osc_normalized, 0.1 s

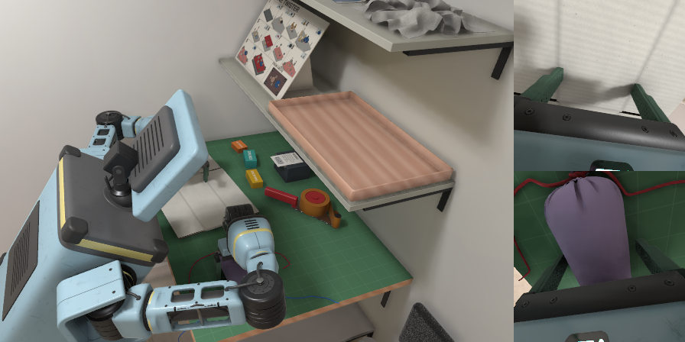R 443 -70 857, 1 -1 -100, 100 3 1, 110. L 418 405 846, 0 0 -100, -99 -16 0, 109. Base. Camera 108 -903 1861, 33 75 -58, 93 -36 7

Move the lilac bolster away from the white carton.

[-0.002, -0.001, -0.002, 0.000, 0.000, 0.000, -0.97, 0.001, 0.003, -0.004, 0.000, 0.000, 0.000, -1.00, 0.000, 0.000, 0.000]
